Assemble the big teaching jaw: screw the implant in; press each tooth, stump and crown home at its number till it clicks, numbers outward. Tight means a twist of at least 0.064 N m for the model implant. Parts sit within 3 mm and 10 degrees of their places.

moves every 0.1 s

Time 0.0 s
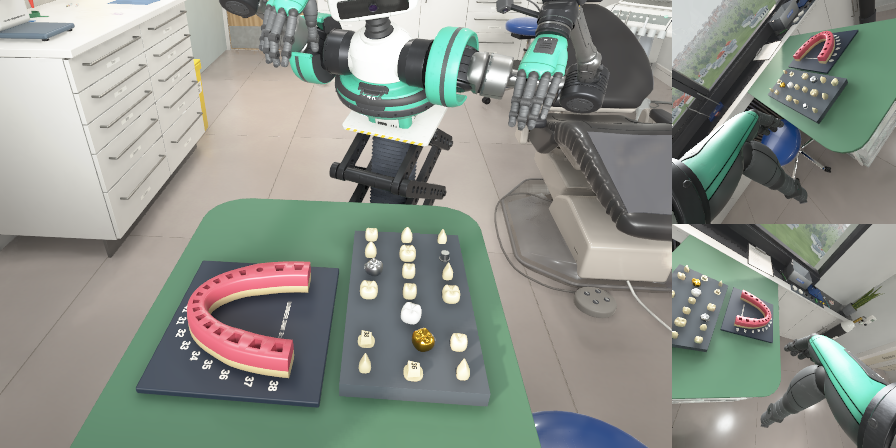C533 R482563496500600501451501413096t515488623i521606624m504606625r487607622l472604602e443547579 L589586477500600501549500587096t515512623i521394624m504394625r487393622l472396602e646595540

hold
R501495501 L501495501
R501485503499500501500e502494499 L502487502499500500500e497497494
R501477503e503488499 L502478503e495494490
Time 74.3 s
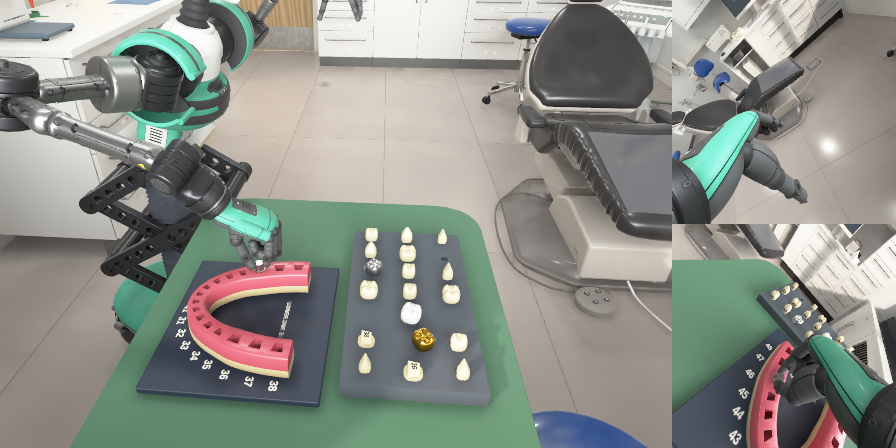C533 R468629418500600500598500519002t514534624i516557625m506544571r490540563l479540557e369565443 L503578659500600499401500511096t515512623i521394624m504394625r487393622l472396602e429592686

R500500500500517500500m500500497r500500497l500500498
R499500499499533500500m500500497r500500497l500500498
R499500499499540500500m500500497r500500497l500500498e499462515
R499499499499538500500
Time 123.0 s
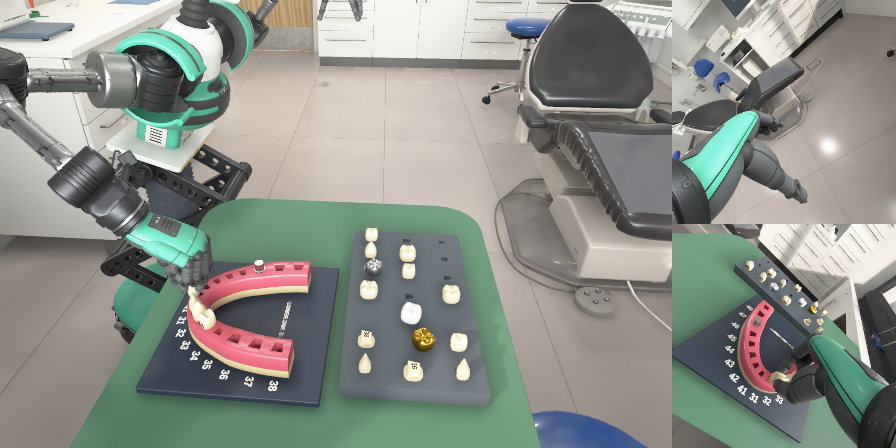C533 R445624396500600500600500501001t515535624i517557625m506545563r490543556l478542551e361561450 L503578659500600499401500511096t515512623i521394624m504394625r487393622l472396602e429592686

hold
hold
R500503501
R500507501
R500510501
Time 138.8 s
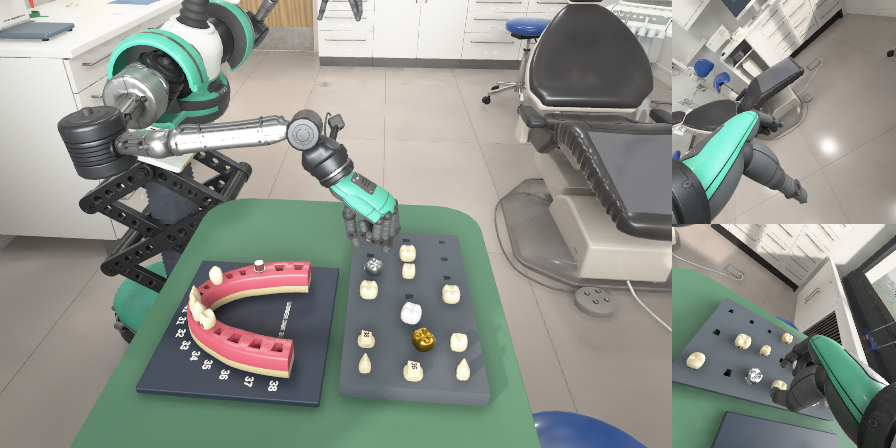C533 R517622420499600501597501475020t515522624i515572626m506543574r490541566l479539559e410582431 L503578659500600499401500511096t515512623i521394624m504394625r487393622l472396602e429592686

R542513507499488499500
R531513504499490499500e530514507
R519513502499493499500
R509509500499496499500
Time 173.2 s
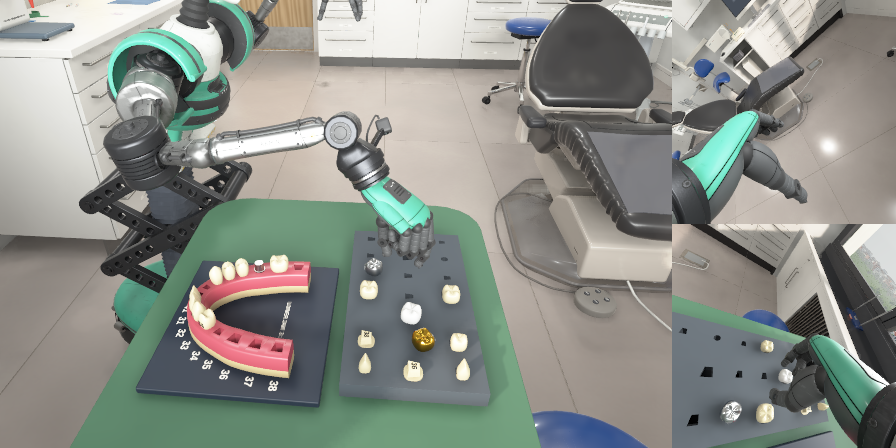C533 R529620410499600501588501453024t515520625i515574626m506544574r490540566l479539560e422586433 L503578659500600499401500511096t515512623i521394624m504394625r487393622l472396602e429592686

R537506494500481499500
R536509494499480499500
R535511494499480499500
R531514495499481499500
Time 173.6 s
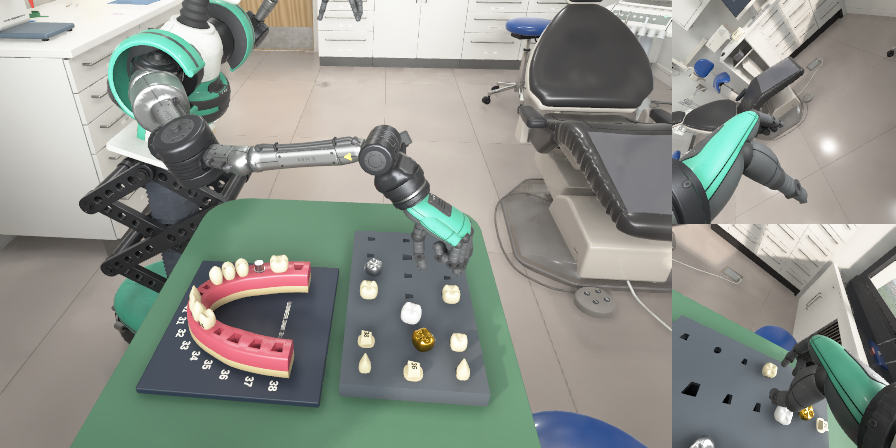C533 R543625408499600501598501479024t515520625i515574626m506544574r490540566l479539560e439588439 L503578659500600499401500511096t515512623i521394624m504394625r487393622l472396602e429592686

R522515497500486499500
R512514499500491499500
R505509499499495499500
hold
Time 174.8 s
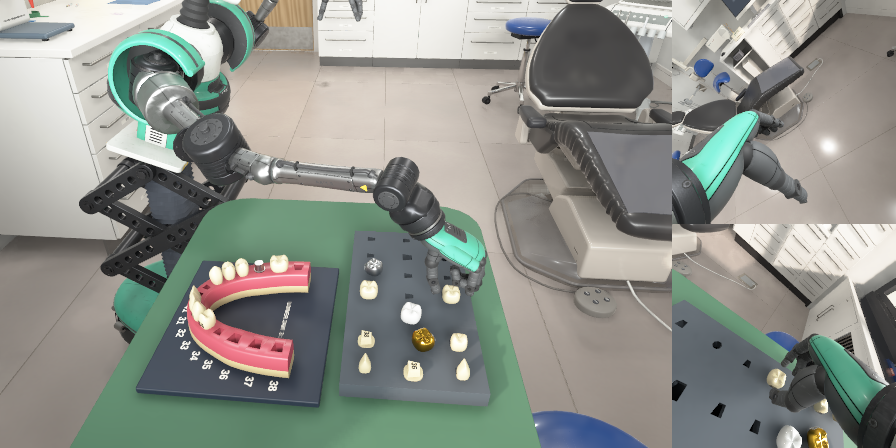C533 R548635407500600500600500490024t515520625i515574626m506544574r490540566l479539560e449590446 L503578659500600499401500511096t515512623i521394624m504394625r487393622l472396602e429592686

hold
hold
hold
Rt500506500i500493500
R500500500
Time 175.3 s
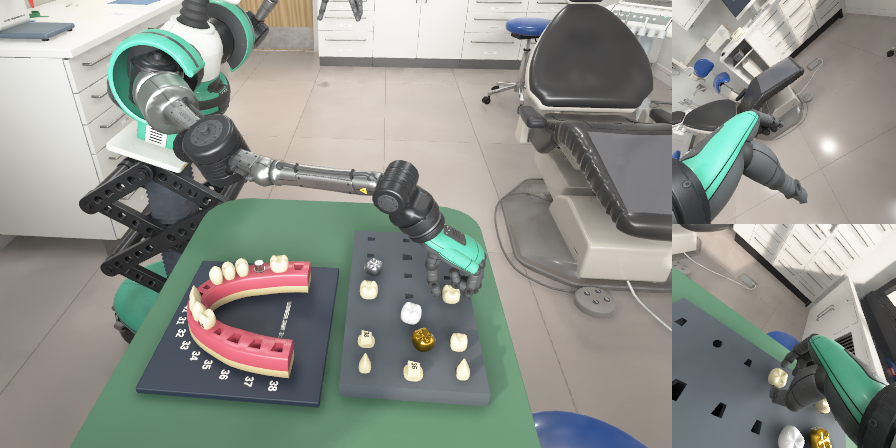C533 R548636407500600500600500490019t515523625i515570626m506544574r490540566l479539560e449591446 L503578659500600499401500511096t515512623i521394624m504394625r487393622l472396602e429592686

Rt500506500i500492500
Rt499505500i500492500
Rt499505500i500492500
Rt500504499i501494498
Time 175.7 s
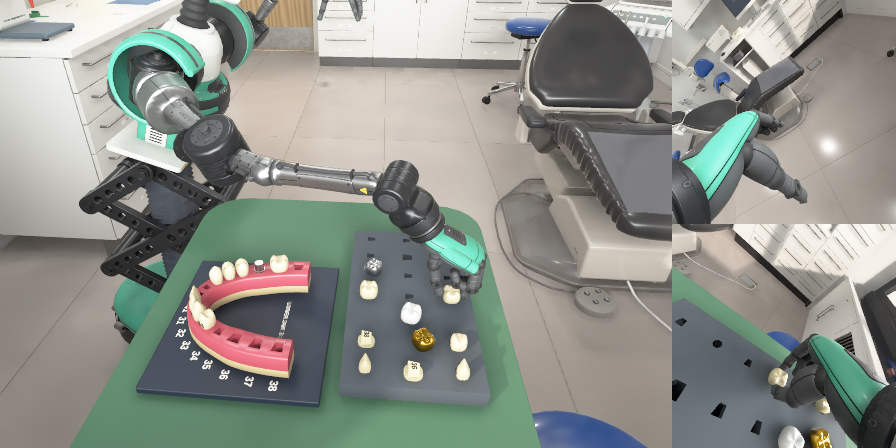C533 R548636407500600500600500490013t515526625i515564627m506544574r490540566l479539560e449591446 L503578659500600499401500511096t515512623i521394624m504394625r487393622l472396602e429592686

Rt502510497i502489496m500500498r500500498l500500498
Rt502517495i503484494m500500497r500500497
R500499500t502519494i503483494m500500497r500500497l501500497
R500497500t502520494i503482494m500500497r500500497
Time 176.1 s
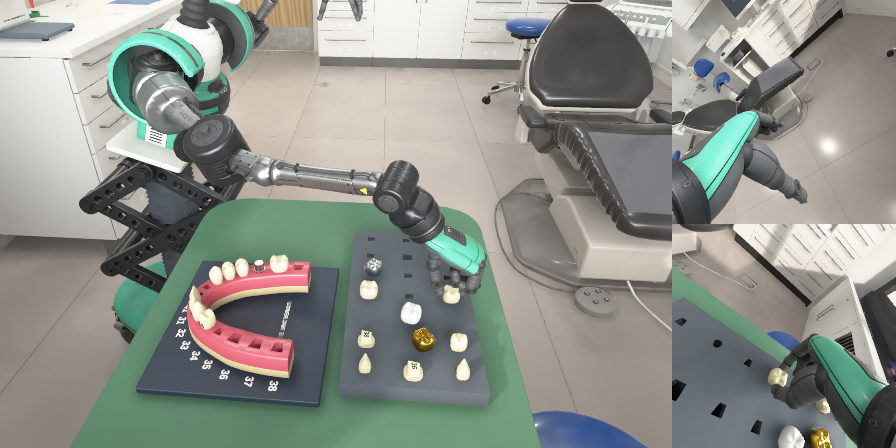C533 R548636407500600500600500490011t515527624i516563626m506544572r490540564l479539557e449591446 L503578659500600499401500511096t515512623i521394624m504394625r487393622l472396602e429592686

R500492500t502519495i502482494m500500497r500500497l501501497
R500486500t502518495m500500497r500500497
R499478500500504500500m500500497r500500497l500500498
R497471500500509500500m500500497r500500497l500500498
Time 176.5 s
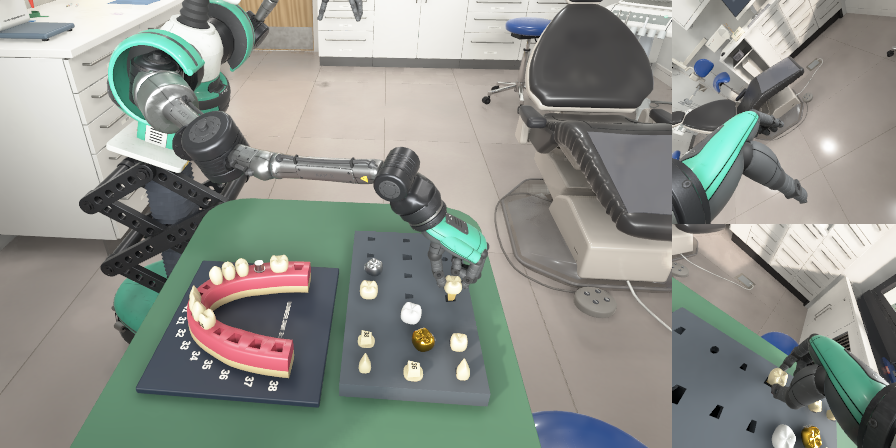C533 R548629407500600500599500487011t515527624i515563626m507544567r490540560l479540554e449589446 L503578659500600499401500511096t515512623i521394624m504394625r487393622l472396602e429592686

R492468501500514500500
R487469503500517500500m500500497r500501498l500501498
R480473504500519501500e473493484
R475477505500520501500e470492484
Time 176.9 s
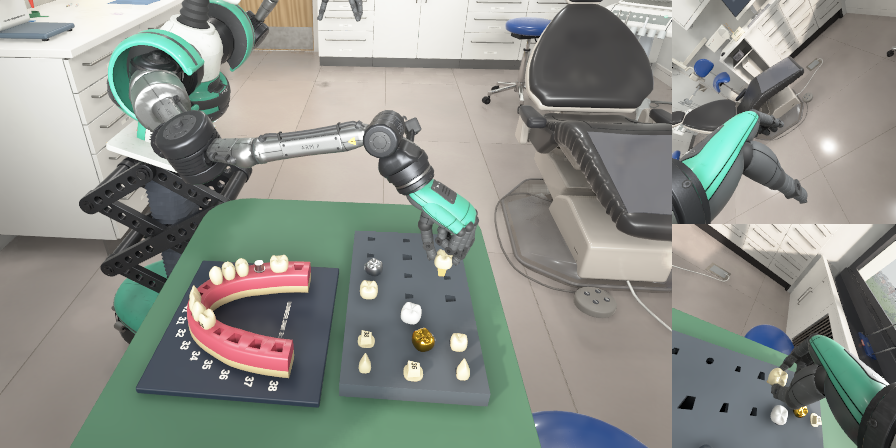C533 R542618408500600499593500463011t515527624i515563626m507544564r490541557l479541552e441587440 L503578659500600499401500511096t515512623i521394624m504394625r487393622l472396602e429592686

R471481505500520500500m500501498r499501499l500501499
R469485506501520500500
R467490506501520500500
R467494506501520501500r500501499
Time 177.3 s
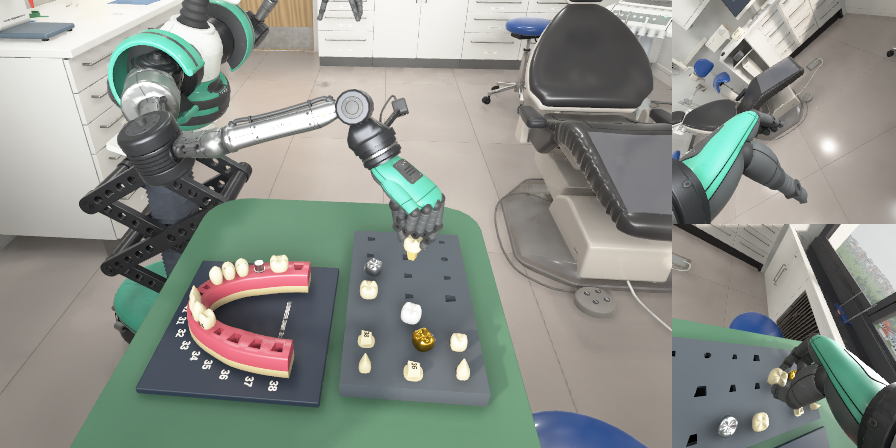C533 R529612410501600500579499439012t515527624i515563626m507545562r490542557l478542551e428584434 L503578659500600499401500511096t515512623i521394624m504394625r487393622l472396602e429592686

R466498506501520501500
R466499506501520501500
R465500506500520501500
R466500506500520501500
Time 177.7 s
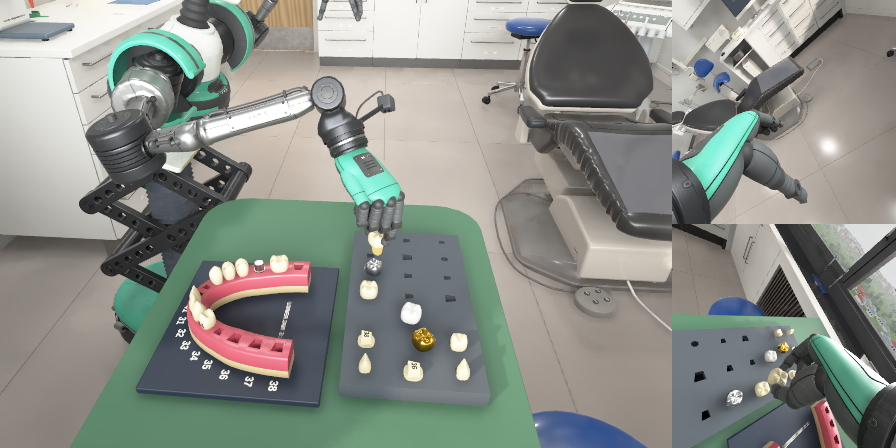C533 R515612413501600499559499419012t515527624i515563626m507545562r490542556l478542551e417582432 L503578659500600499401500511096t515512623i521394624m504394625r487393622l472396602e429592686

R466500506500520501500
R466500506501520500500
R465500507501520500500
R465500507501520501500
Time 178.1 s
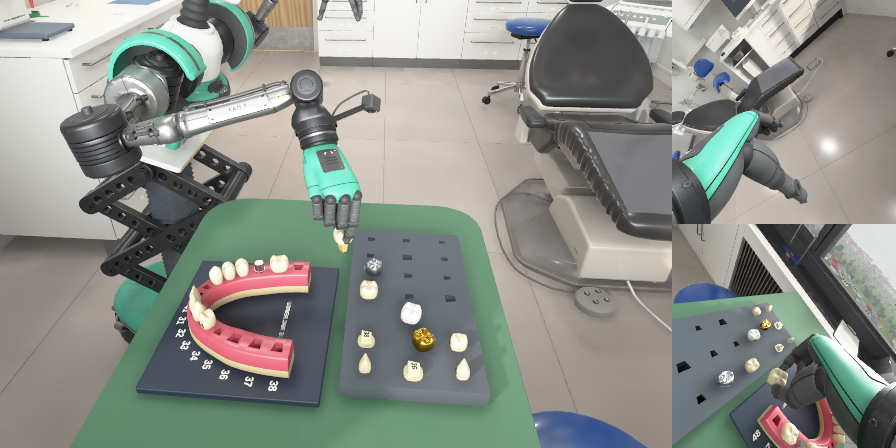C533 R503612415501600500537499407012t515527624i515563626m507545562r490542556l478542551e408579431 L503578659500600499401500511096t515512623i521394624m504394625r487393622l472396602e429592686

R466501506501519501500
R466503506501519501500
R468508506501520501500
R471514505501520501500
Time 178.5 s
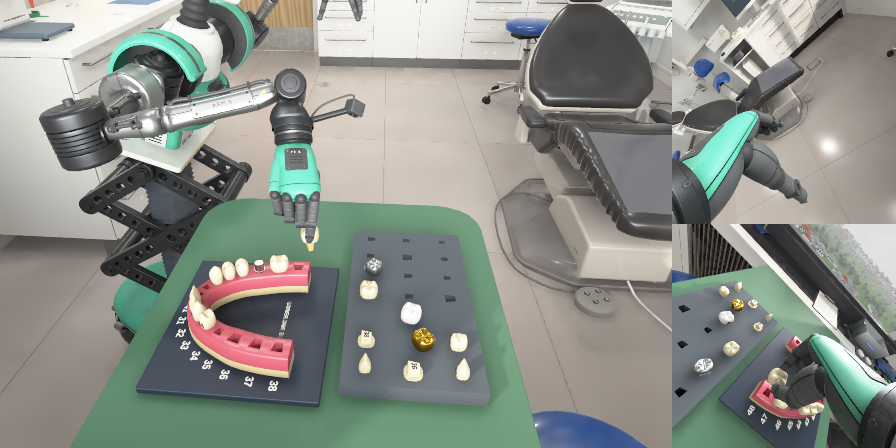C533 R488614418501600500507500400012t515527624i515563626m507545562r490542556l478542551e401577431 L503578659500600499401500511096t515512623i521394624m504394625r487393622l472396602e429592686

R479518504501515501500
R490518502
R498514500500502501500
R500507500500500501500
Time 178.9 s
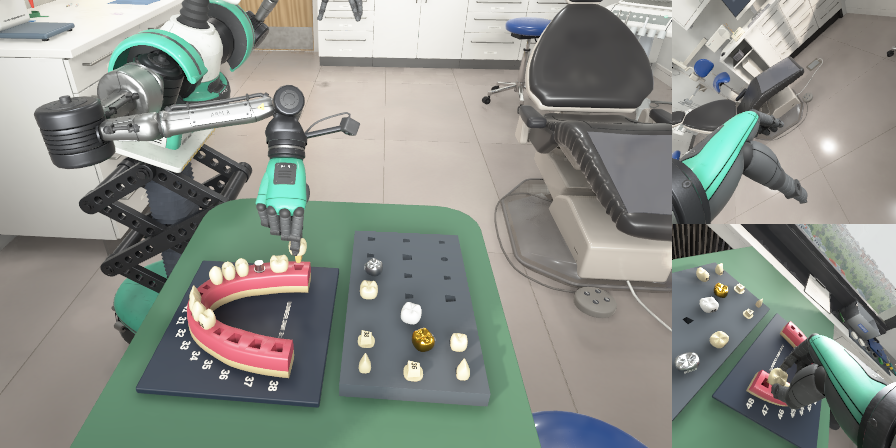C533 R484620419501600500497500400012t515527624i515563626m507545562r490542556l478542551e399576432 L503578659500600499401500511096t515512623i521394624m504394625r487393622l472396602e429592686

hold
hold
hold
R500504500
R500508499
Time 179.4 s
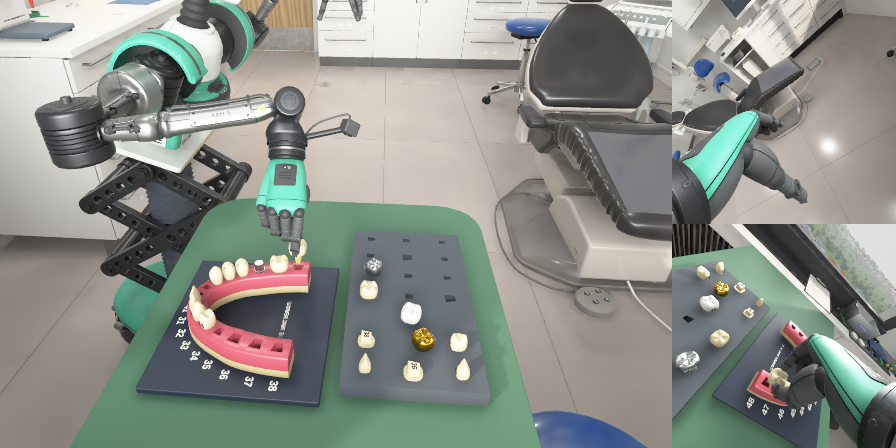C533 R484621419500600500497500400012t515527624i515563626m507545562r490542556l478542551e399576432 L503578659500600499401500511096t515512623i521394624m504394625r487393622l472396602e429592686

R500509499
R500508500
R500509500
R499511500
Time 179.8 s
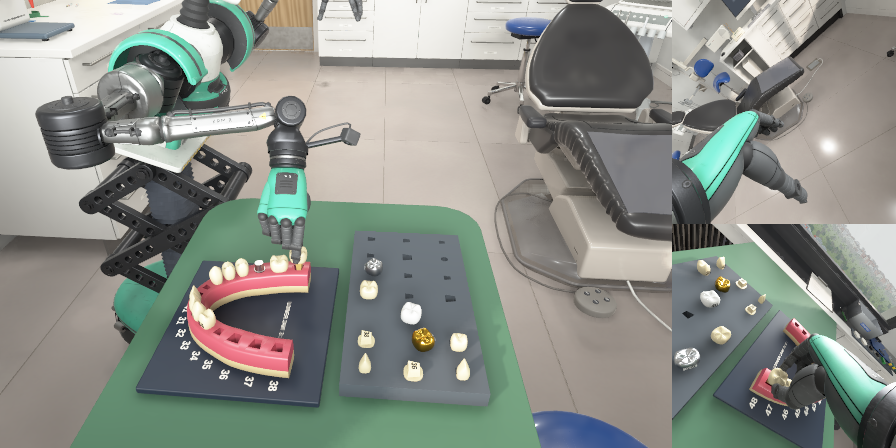C533 R484624419500600500497500400012t515527624i515563626m507545562r490542556l478542551e399576432 L503578659500600499401500511096t515512623i521394624m504394625r487393622l472396602e429592686

R499511500
R500511500
R500510500
R500509500
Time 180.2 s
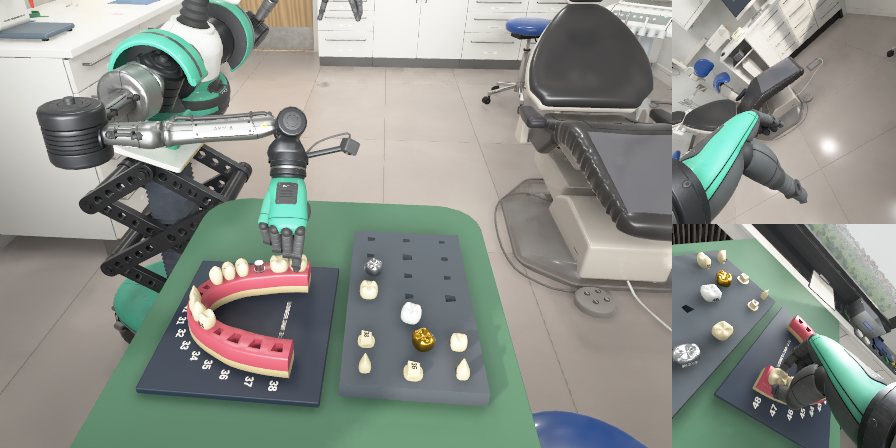C533 R484629419500600500497500400012t515527624i515563626m507545562r490542556l478542551e399576432 L503578659500600499401500511096t515512623i521394624m504394625r487393622l472396602e429592686

R500511500
R500514499
hold
hold
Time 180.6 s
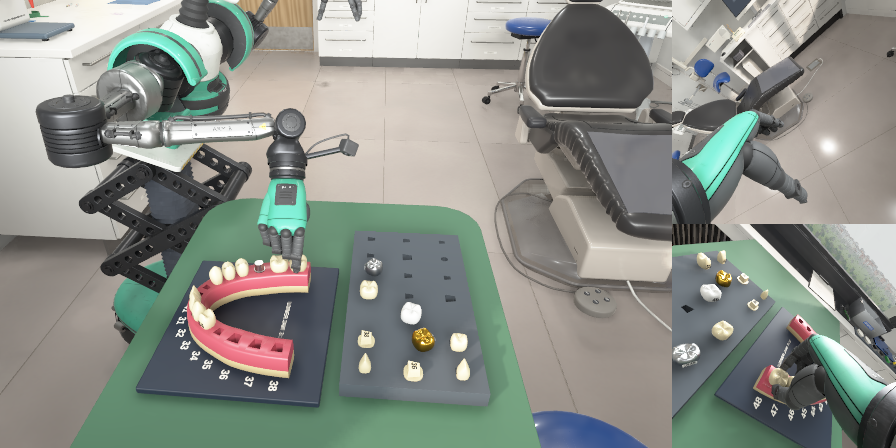C533 R483629419501600499497499400012t515527624i515563625m507545562r490542556l478542551e399576432 L502578659500600499401500511096t515512623i521394624m504394625r487393622l472396602e429592686

R500508499
R500504499
R500500499
R500497500
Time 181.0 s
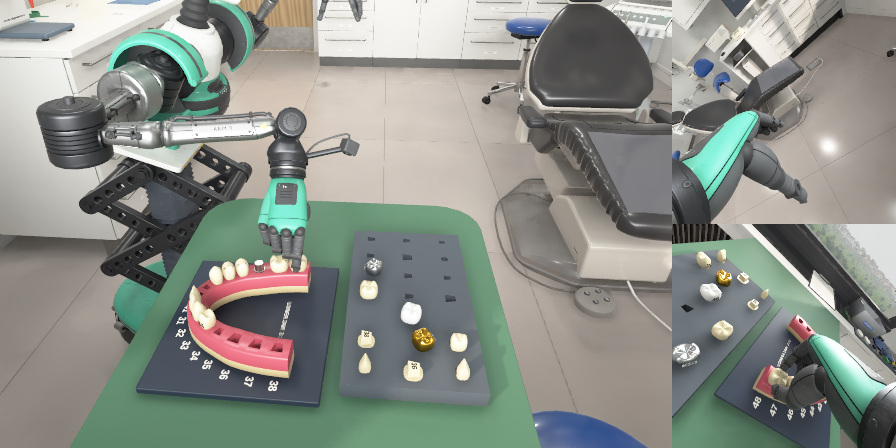C533 R483629419500600500497500400012t515527624i515563625m507545562r490542556l478542551e399576432 L503578659500600499401500511096t515512623i521394624m504394625r487393622l472396602e429592686

R500497500
R500497500
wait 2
Rt501514497i502486496
Rt501505499i501495499
Rt500499500i500501500
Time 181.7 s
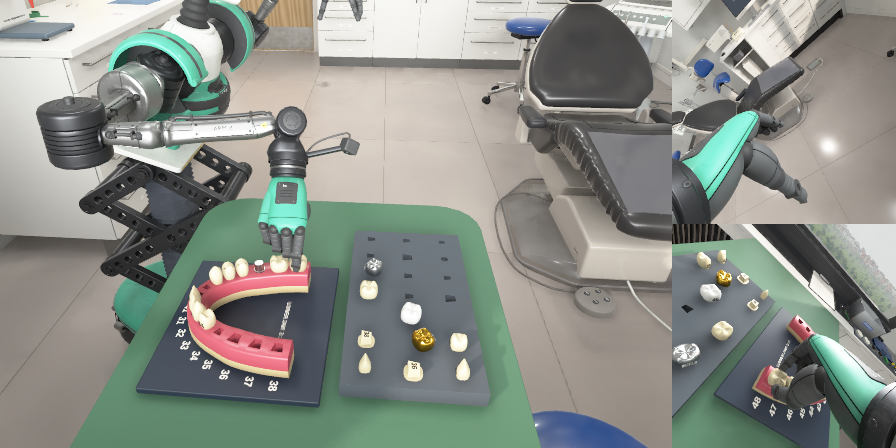C533 R483628419500600500497500400013t515526625i515563626m507545562r490542556l478542551e399576432 L503578659500600499401500511096t515512623i521394624m504394625r487393622l472396602e429592686

Rt500499500i500501500
Rt500499500i500502500
Rt500498500i500503500
Rt500495500i500507500m500500502r500499501l500499501
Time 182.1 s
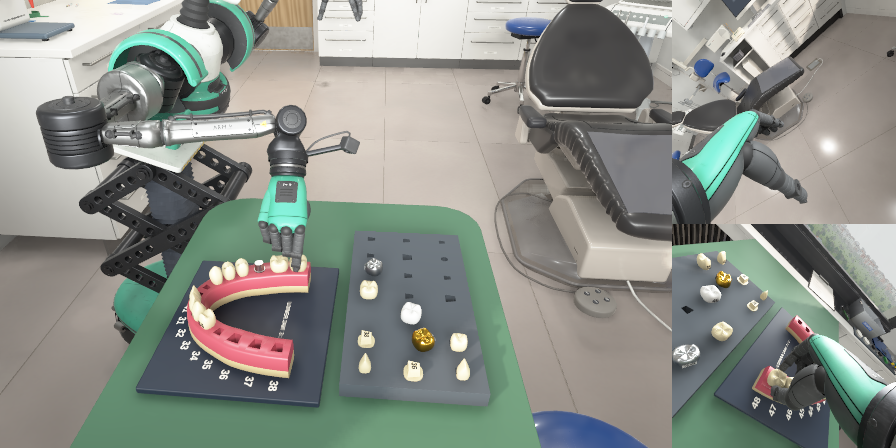C533 R484628419500600500497500400017t515524625i515566626m507545562r490542556l478542551e399576432 L503578659500600499401500511096t515512623i521394624m504394625r487393622l472396602e429592686

Rt500492500i500511500r500497503
Rt500495500m500498507r500499506l501498505
Rm500498508r500499505l501499504
Rm500499507
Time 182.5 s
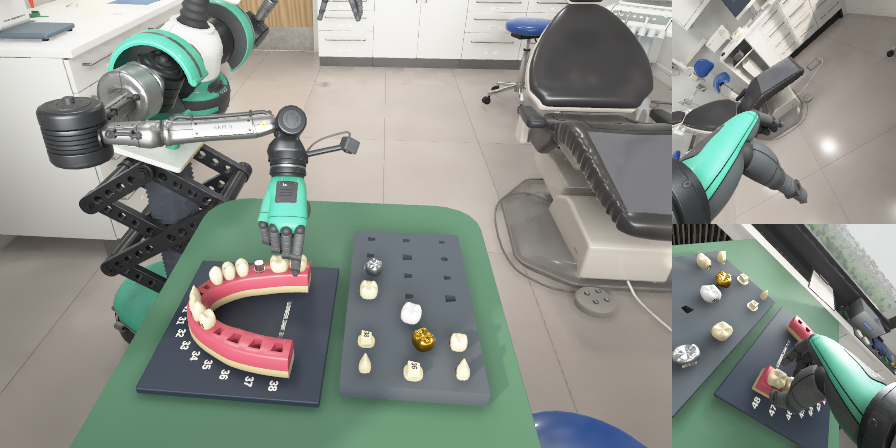C533 R483628419500600500497500400027t515518625i515576626m507543569r490540561l479539555e399576432 L503578659500600499401500511096t515512623i521394624m504394625r487393622l472396602e429592686

Rm499500505r500500502l500500502
R500498500r500500502
R500491500r500500502l500500502
R501484499500499500500r500500502l500500502
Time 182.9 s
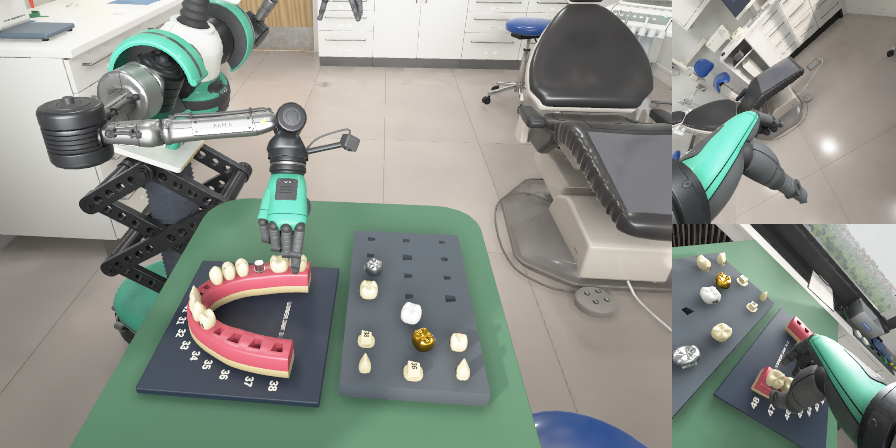C533 R484626419500600500497500400027t515518625i515576626m506543574r490540564l478539557e399576432 L503578659500600499401500511096t515512623i521394624m504394625r487393622l472396602e429592686

R506478497500494500500r500500502
R512478494500489500500l500500502
R521484490500484500500l501500501
R527492487500481500500
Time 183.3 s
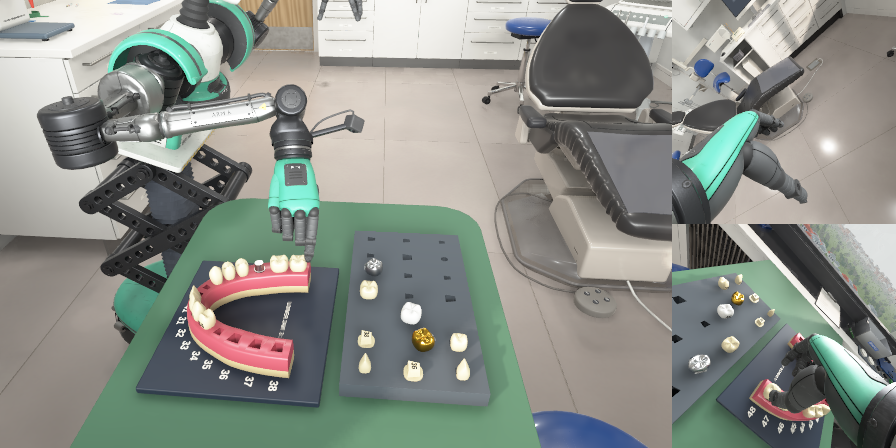C533 R490618416500600500514500401027t515518625i515576626m506543574r490540566l479539559e400576432 L503578659500600499401500511096t515512623i521394624m504394625r487393622l472396602e429592686

R530497485500480500500
R530500485500480499500
R529501485500479499500
R530502485500479499500
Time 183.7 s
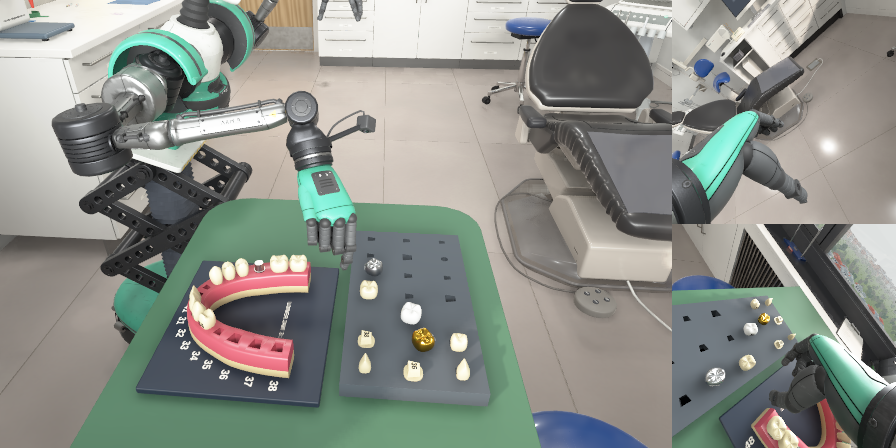C533 R502618410499600501542501409027t515518625i515576626m506543574r490540566l479539559e405579431 L503578659500600499401500511096t515512623i521394624m504394625r487393622l472396602e429592686

R530503485499479499500
R530504486499480499500
R530505486500480499500
R530506485500479499500e519506502
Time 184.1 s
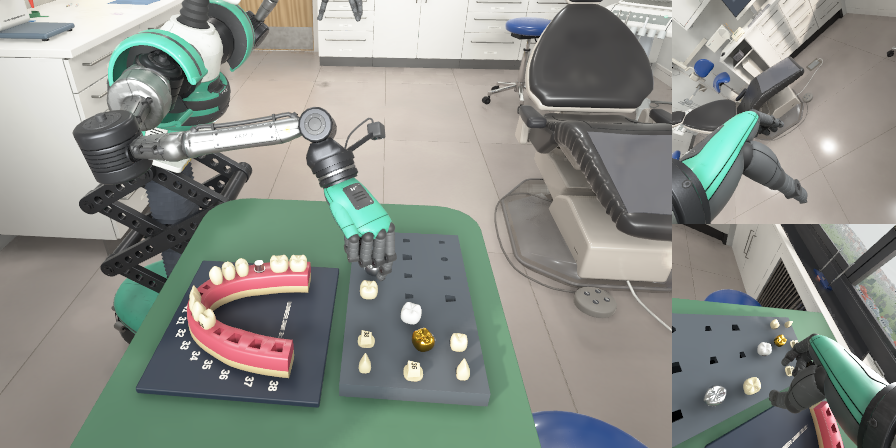C533 R514620404499600501566501425027t515518625i515576626m506543574r490540566l479539559e412582431 L503578659500600499401500511096t515512623i521394624m504394625r487393622l472396602e429592686

R529507485500479499500e520505503
R529508486499479499500e523506504
R528512487500480499500e526508505
R526515488500480499500
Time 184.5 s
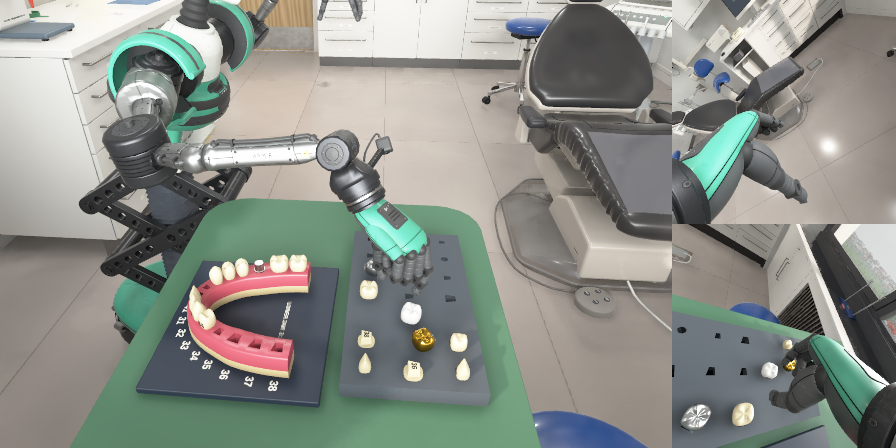C533 R526624398500600501585501447027t515518625i515576626m506543574r490540566l479539559e422585433 L503578659500600499401500511096t515512623i521394624m504394625r487393622l472396602e429592686

R519516490500484499500
R511515494499488499500
R504509498
hold
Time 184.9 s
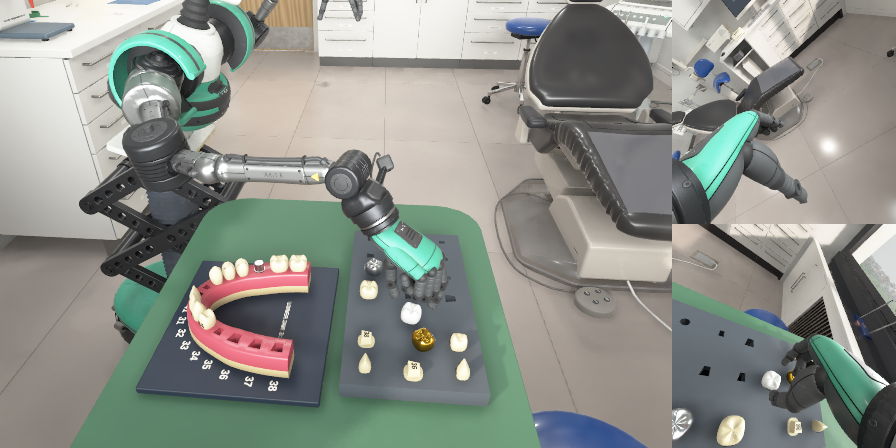C533 R530629396500600500591500459027t515518625i515576626m506543574r490540566l479539559e428587435 L503578659500600499401500511096t515512623i521394624m504394625r487393622l472396602e429592686

R500500500500499500500
hold
hold
R500503500
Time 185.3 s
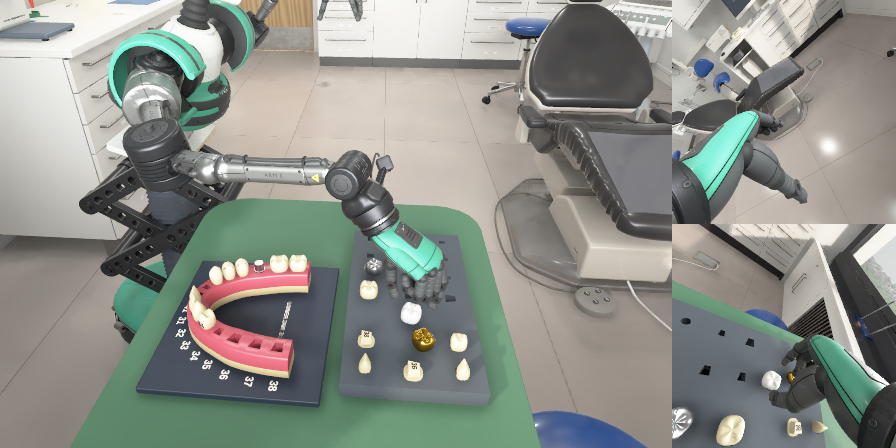C533 R530629396500600500592500460027t515518625i515576626m506543574r490540566l479539559e429587435 L503578659500600499401500511096t515512623i521394624m504394625r487393622l472396602e429592686

R500507499500499500500
R500512499
R500514500
R500512500
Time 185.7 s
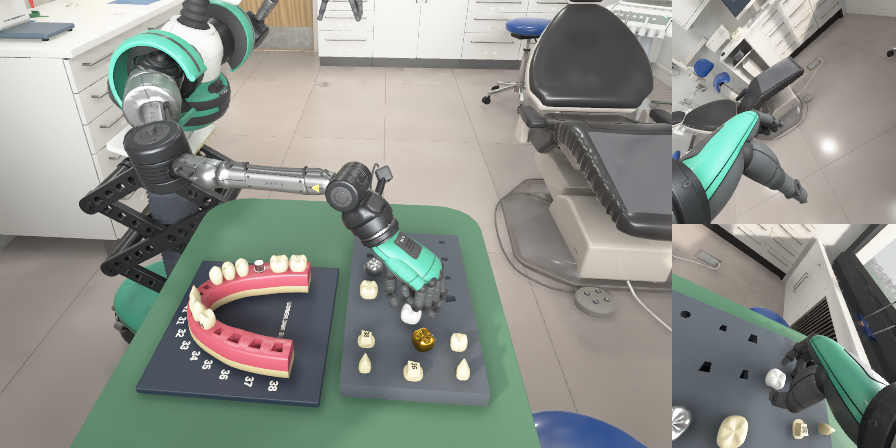C533 R530634396500600500592500461027t515518625i515576626m506543574r490540566l479539559e429588435 L503578659500600499401500511096t515512623i521394624m504394625r487393622l472396602e429592686

R500508500
R499505500
hold
hold
Rt500504500i500496500
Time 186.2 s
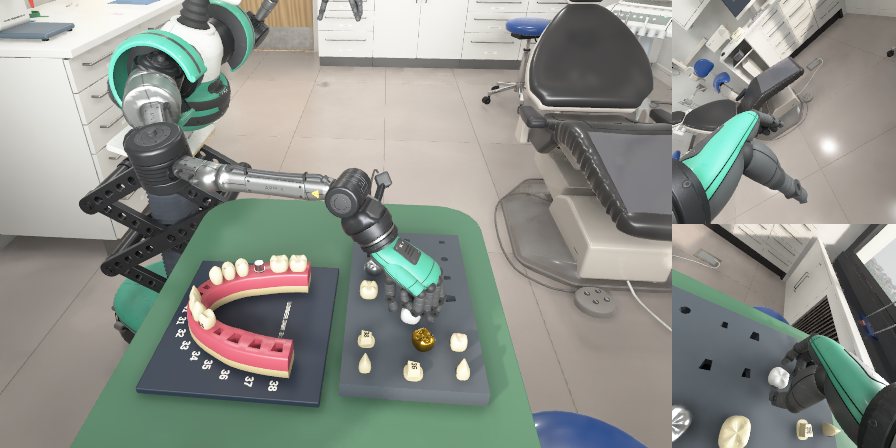C533 R530636396500600500592500461027t515518625i515576626m506543574r490540566l479539559e428589435 L503578659500600499401500511096t515512623i521394624m504394625r487393622l472396602e429592686

Rt500506500i500493500
Rt500506500
Rt500506499i499493499
Rt500505499i500493499
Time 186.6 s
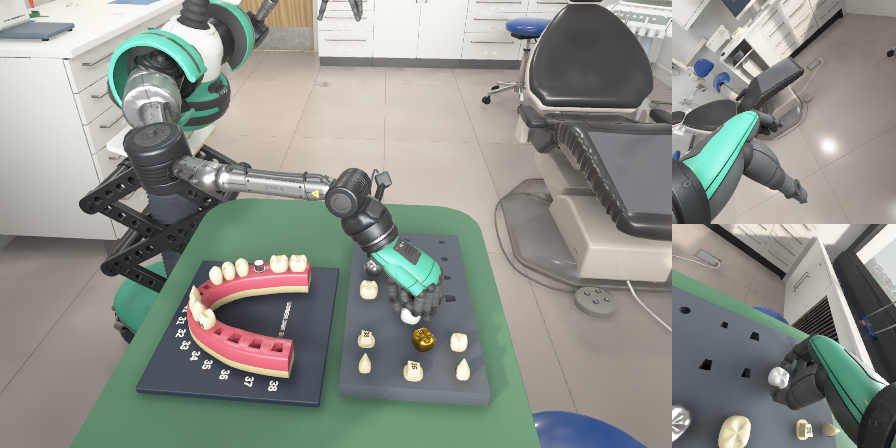C533 R530636396500600500592500461017t515524625i515569626m506543574r490540566l479539559e428589435 L503578659500600499401500511096t515512623i521394624m504394625r487393622l472396602e429592686

Rt500505500i500494500
Rt500502499i500497499
Rt501510498i501490497m500501498r500500498l500500499
Rt502517495i503483494m501500497r500500497l500500497
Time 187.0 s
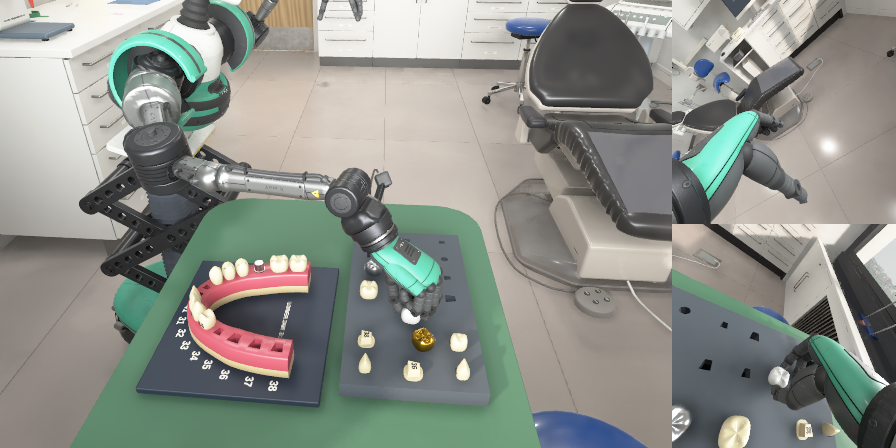C533 R530636396500600500592500461014t515526624i515566625m506543573r490540566l479539559e428589435 L503578659500600499401500511096t515512623i521394624m504394625r487393622l472396602e429592686

Rt502519494i503482494m500500497r500500497
R500498500t502520494i503482494m500500497r500500497l501500497
R500492500500502500500m500500497r500500497
R498484501500504500500i502481494m500500497r500500497l501501498
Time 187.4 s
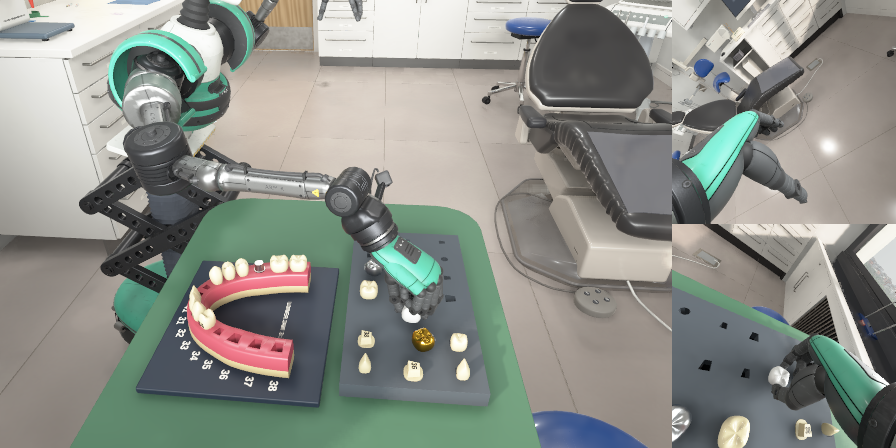C533 R530635396500600500592500460012t515527624i516566625m506544569r490540561l479540555e428589435 L503578659500600499401500511096t515512623i521394624m504394625r487393622l472396602e429592686

R491474503500509500500m500500497r500500497l500500498
R483467505500513500500
R471466509500517500500m500500497r500501497l500500498
R462471513500519500500
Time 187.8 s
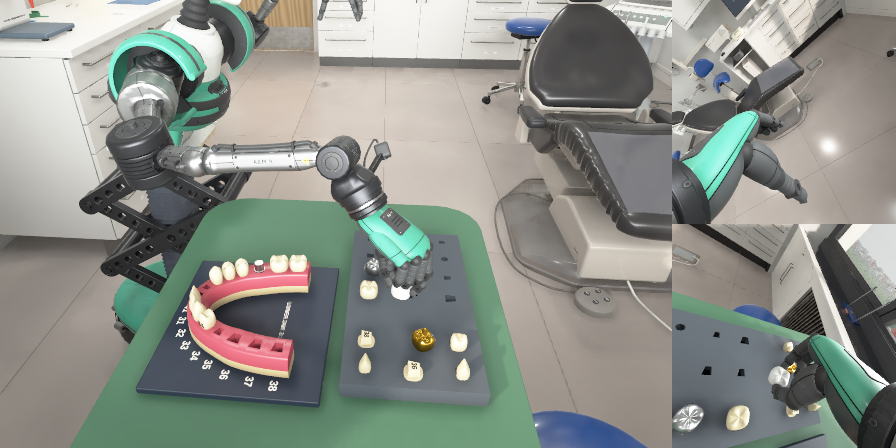C533 R523623398500600500584500445012t515527624i515566625m506544566r490540558l479540553e421585433 L503578659500600499401500511096t515512623i521394624m504394625r487393622l472396602e429592686

R454480516500520500500
R451488517500519501500m500501498r500501499l500501499
R449496517500519501500
R448500518501520501500
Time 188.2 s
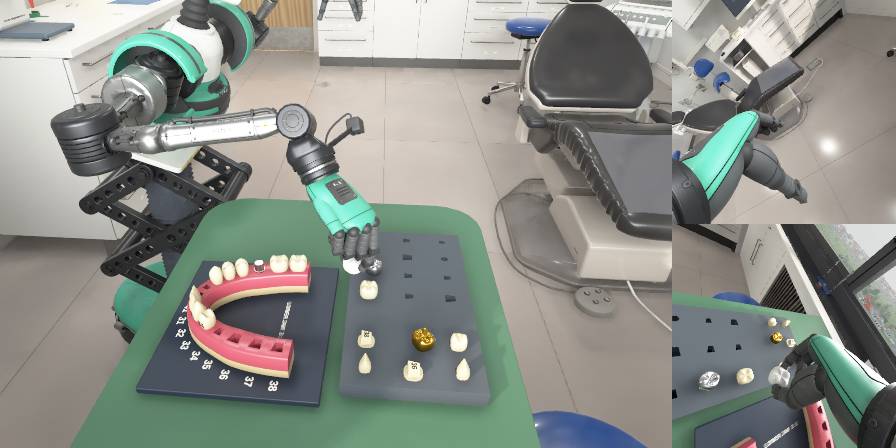C533 R504617404501600499566499425013t515527624i515566625m506544563r490541557l478541551e402578431 L503578659500600499401500511096t515512623i521394624m504394625r487393622l472396602e429592686

R447501518501520501500r499501499l500501499
R448500518501520501500e462485508
R448501518501520501500e464488510
R450502517501519501500
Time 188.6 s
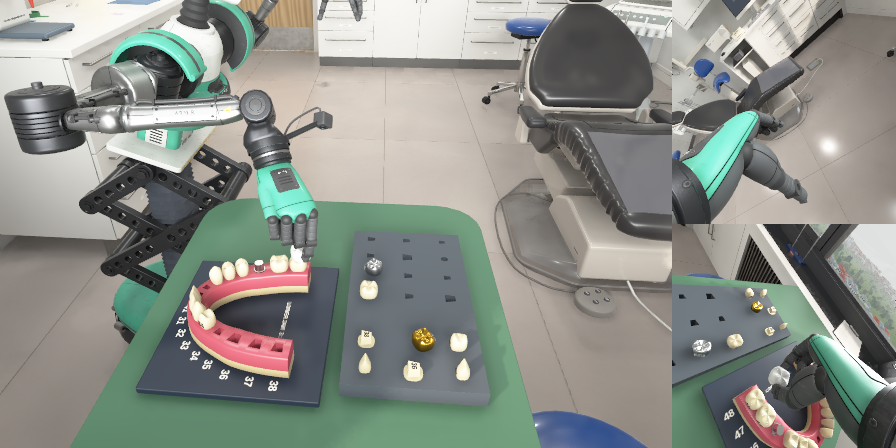C533 R483617412501600499542499409013t515527624i515566625m506545563r490542556l478542551e386571435 L503578659500600499401500511096t515512623i521394624m504394625r487393622l472396602e429592686

R454507516501518501500
R462510513501515501500
R476513508501510501500
R489514504501505502500
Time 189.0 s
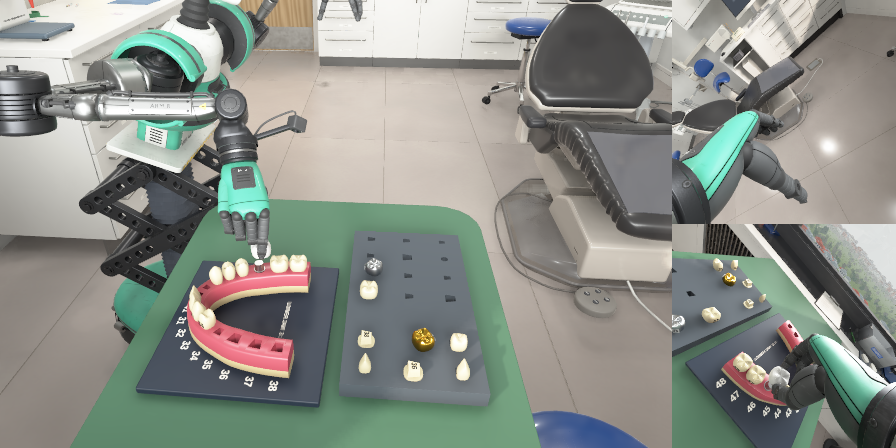C533 R468620417501600499522499403013t515527624i515566625m506545563r490542556l478542551e376567439 L503578659500600499401500511096t515512623i521394624m504394625r487393622l472396602e429592686

R497510501501502501500
hold
hold
hold
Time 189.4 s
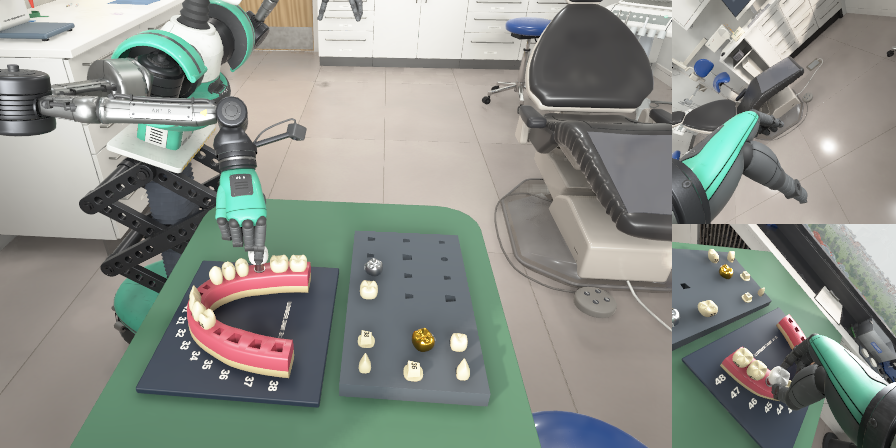C533 R467623417500600500521500402013t515527624i515566625m506545563r490542556l478542551e376566439 L503578659500600499401500511096t515512623i521394624m504394625r487393622l472396602e429592686

R499502500500499501500
R499505501500498500500
R499507501
R500506500
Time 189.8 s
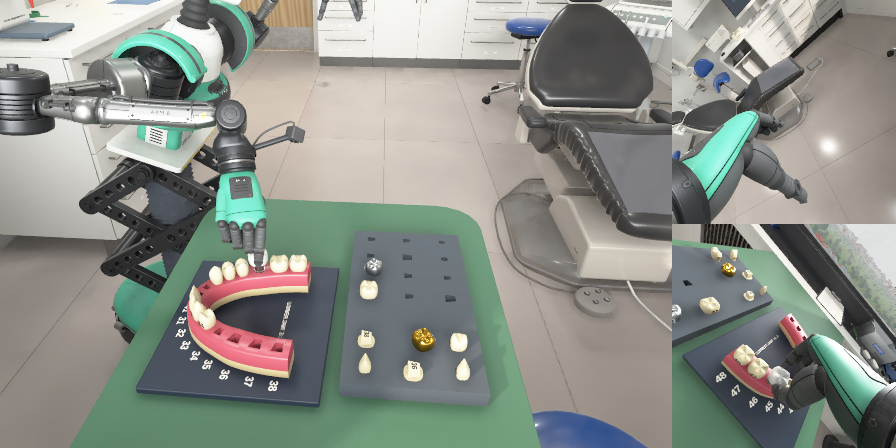C533 R467625418500600500522500403013t515527624i515566625m506545563r490542556l478542551e375566440 L503578659500600499401500511096t515512623i521394624m504394625r487393622l472396602e429592686

R500505500
R500505500
hold
hold
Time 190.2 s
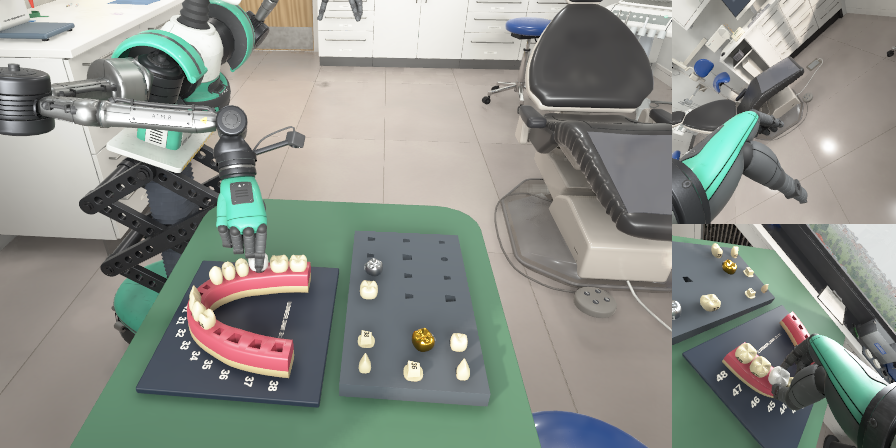C533 R467627418500600500522500403013t515527624i515566625m506545563r490542556l478542551e376566439 L503578659500600499401500511096t515512623i521394624m504394625r487393622l472396602e429592686

hold
R500503500
R500506500
R500508500
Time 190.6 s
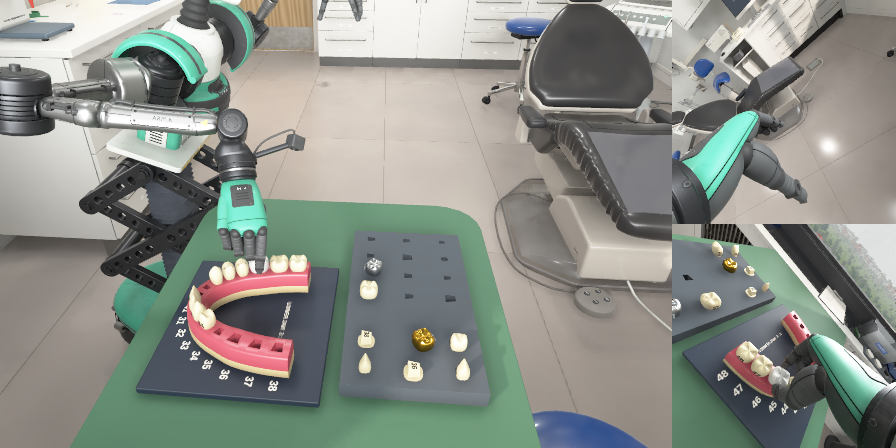C533 R467628418500600500522500403013t515527624i515565625m506545563r490542556l478542551e376566439 L503578659500600499401500511096t515512623i521394624m504394625r487393622l472396602e429592686

R500506500
R500507500
R500508499
hold
hold
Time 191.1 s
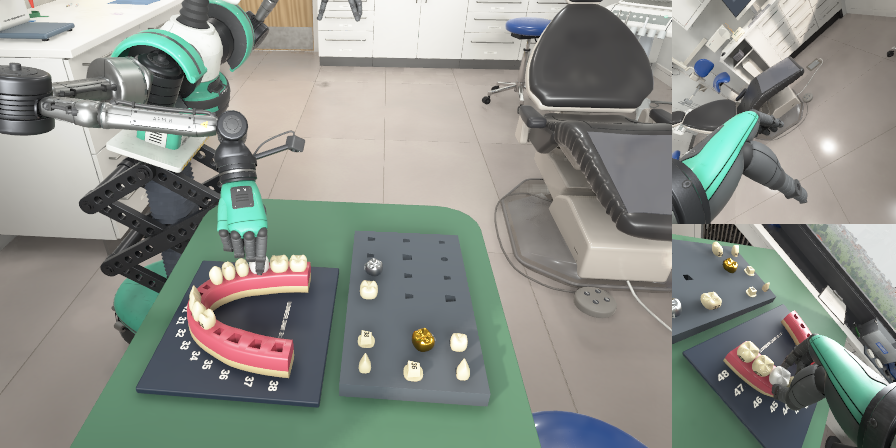C533 R467629418501600500522499403012t515527624i515565625m506545563r490542556l478542551e376566439 L502578659500600499401500511096t515512623i521394624m504394625r487393622l472396602e429592686

R500505499
R499502499
R499500499
R500497499
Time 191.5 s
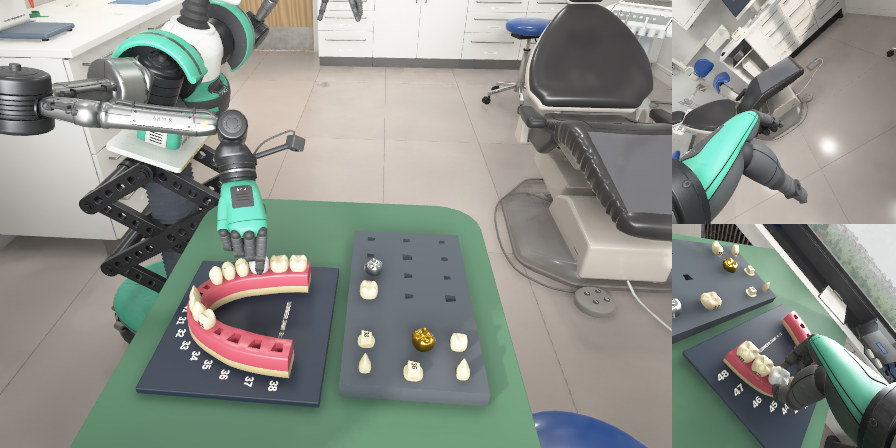C533 R467628418500600500522500403013t515527624i515565625m506545563r490542556l478542551e376566439 L503578659500600499401500511096t515512623i521394624m504394625r487393622l472396602e429592686

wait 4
Rt501510498i502491498
Rt500501500i500499500
Rt500499500i500501500
Rt500499500i500502500
Rt500499500i500502500
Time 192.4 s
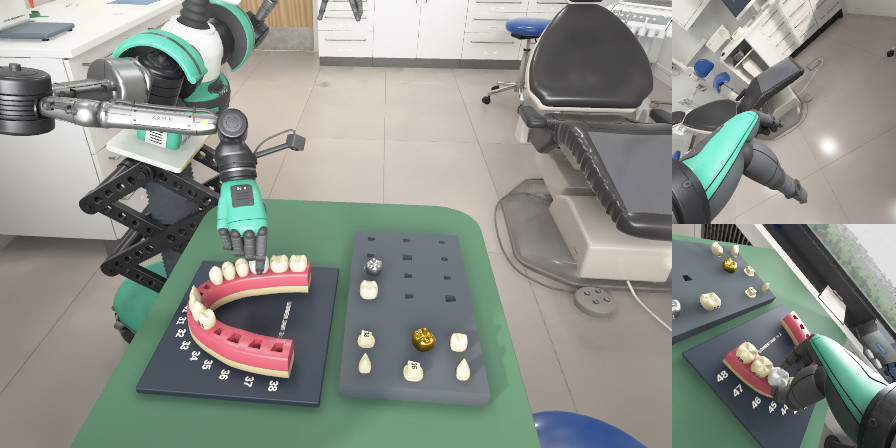C533 R467628417500600500522500403017t515524624i515567625m506545563r490542556l478542551e376566439 L503578659500600499401500511096t515512623i521394624m504394625r487393622l472396602e429592686

Rt500498500i500503500
Rt500497500i500503500
hold
Ri500502500m500499504r500500503l500499503
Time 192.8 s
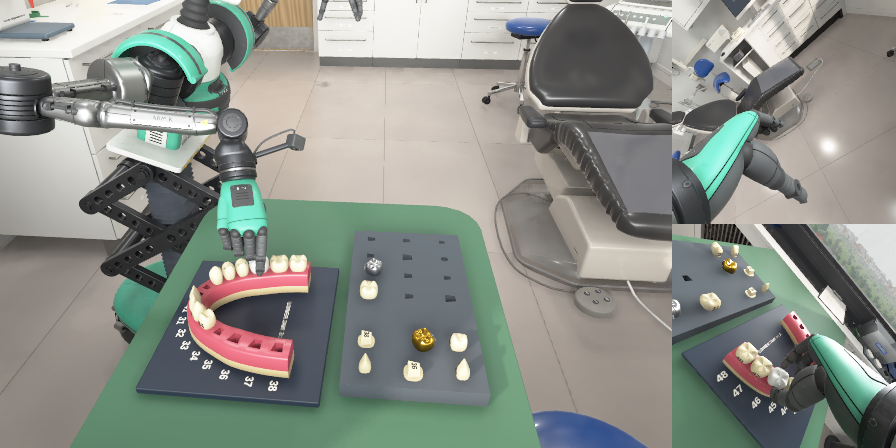C533 R467628417500600500522500403021t515521624i515571625m506544563r490542556l478542551e376566439 L503578659500600499401500511096t515512623i521394624m504394625r487393622l472396602e429592686

Ri500502500m500500506r500499503
R499496500m500500506r500498507l501498506
R499491501m500500506r500499505l500499503
R500484501m500499505r500500504l500500503
